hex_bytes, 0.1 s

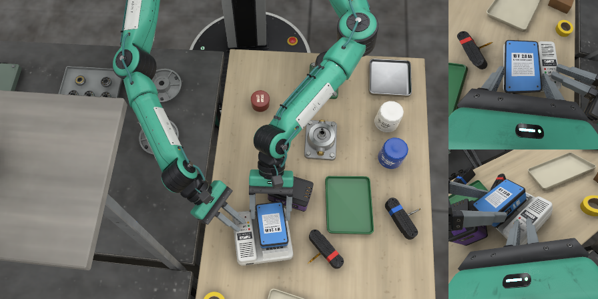R -80 1250 316, 68 54 -49, -58 0 -81, 14. L 8 1234 336, -5 72 -69, -100 0 7, 81. Camera 1318, -9 92 39, 100 9 0

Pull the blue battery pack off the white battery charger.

7FF8027FF7FF800800DF88018028018008008005CB
